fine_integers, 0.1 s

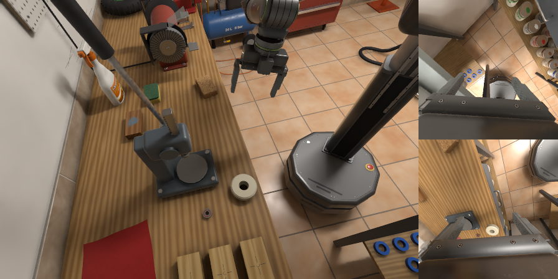R 418 -409 195, 26 -9 -96, -49 84 -21, 110. L 641 235 101, 0 0 -100, 0 -100 0, 110. Camera 838 -229 640, -40 -37 -84, -55 83 -11
41814,-40880,19532,-7887,27979,-2377,11000,64119,23504,10146,-31380,-10,27,11000

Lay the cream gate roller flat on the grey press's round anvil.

44290,-39460,17960,-11070,25754,-4376,11000,64057,23380,10192,-31388,0,8,11000
